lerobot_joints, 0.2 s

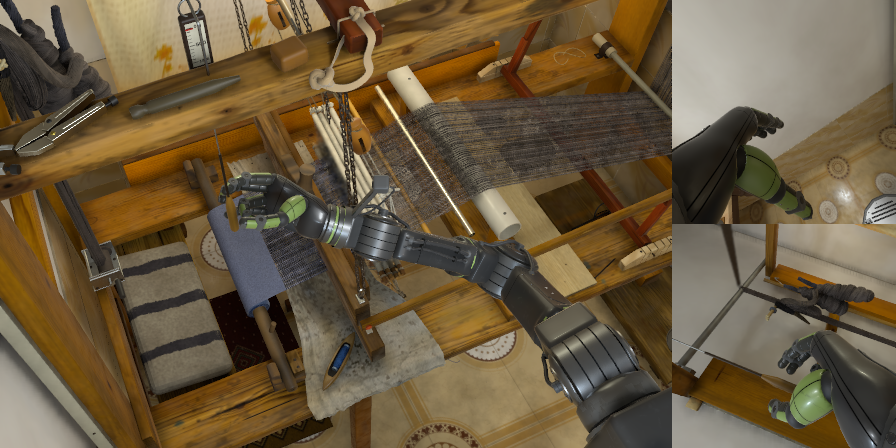R joints -20 51 55 115 13 -25 144, 405 -611 1306, 90 16 41, 17 -99 1, 41, tips 12 19 124, 21 75 125, 4 75 125, -9 32 89, -28 70 109. L joints 166 -1 -95 41 -59 115 -133, 295 -6 1556, 0 0 -100, -100 0 0, 96, tips 15 12 123, 21 -106 124, 4 -106 125, -13 -107 122, -28 -104 102. Torso joints 465. Camera 523 16 2174, -22 -52 -83, -92 40 0
{"right_j1.pos": -20.2, "right_j2.pos": 51.0, "right_j3.pos": 54.6, "right_j4.pos": 114.8, "right_j5.pos": 13.5, "right_j6.pos": -24.7, "right_j7.pos": 143.8, "right_grip.pos": 43, "right_thumb_x.pos": 11.6, "right_thumb_y.pos": 18.8, "right_thumb_z.pos": 124.0, "right_index_x.pos": 21.1, "right_index_y.pos": 75.2, "right_index_z.pos": 125.2, "right_middle_x.pos": 4.2, "right_middle_y.pos": 74.9, "right_middle_z.pos": 125.1, "right_ring_x.pos": -9.3, "right_ring_y.pos": 31.6, "right_ring_z.pos": 89.5, "right_little_x.pos": -27.6, "right_little_y.pos": 69.8, "right_little_z.pos": 109.4, "left_j1.pos": 165.9, "left_j2.pos": -1.1, "left_j3.pos": -94.8, "left_j4.pos": 40.7, "left_j5.pos": -58.8, "left_j6.pos": 115.0, "left_j7.pos": -132.7, "left_grip.pos": 100, "left_thumb_x.pos": 15.0, "left_thumb_y.pos": 11.9, "left_thumb_z.pos": 123.1, "left_index_x.pos": 21.1, "left_index_y.pos": -105.6, "left_index_z.pos": 124.2, "left_middle_x.pos": 4.0, "left_middle_y.pos": -106.2, "left_middle_z.pos": 125.3, "left_ring_x.pos": -12.6, "left_ring_y.pos": -106.9, "left_ring_z.pos": 121.5, "left_little_x.pos": -28.2, "left_little_y.pos": -104.3, "left_little_z.pos": 102.2, "t1.pos": 465.5}

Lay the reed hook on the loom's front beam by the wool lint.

{"right_j1.pos": -18.2, "right_j2.pos": 51.5, "right_j3.pos": 52.8, "right_j4.pos": 114.3, "right_j5.pos": 12.6, "right_j6.pos": -25.4, "right_j7.pos": 144.0, "right_grip.pos": 43, "right_thumb_x.pos": 11.5, "right_thumb_y.pos": 18.8, "right_thumb_z.pos": 123.9, "right_index_x.pos": 21.1, "right_index_y.pos": 75.4, "right_index_z.pos": 125.2, "right_middle_x.pos": 4.2, "right_middle_y.pos": 74.8, "right_middle_z.pos": 125.2, "right_ring_x.pos": -9.3, "right_ring_y.pos": 31.6, "right_ring_z.pos": 90.0, "right_little_x.pos": -27.5, "right_little_y.pos": 69.4, "right_little_z.pos": 109.4, "left_j1.pos": 165.9, "left_j2.pos": -1.2, "left_j3.pos": -94.8, "left_j4.pos": 40.7, "left_j5.pos": -58.8, "left_j6.pos": 115.0, "left_j7.pos": -132.7, "left_grip.pos": 100, "left_thumb_x.pos": 15.0, "left_thumb_y.pos": 11.9, "left_thumb_z.pos": 123.1, "left_index_x.pos": 21.1, "left_index_y.pos": -105.6, "left_index_z.pos": 124.2, "left_middle_x.pos": 4.0, "left_middle_y.pos": -106.2, "left_middle_z.pos": 125.3, "left_ring_x.pos": -12.6, "left_ring_y.pos": -106.9, "left_ring_z.pos": 121.5, "left_little_x.pos": -28.2, "left_little_y.pos": -104.3, "left_little_z.pos": 102.2, "t1.pos": 465.5}
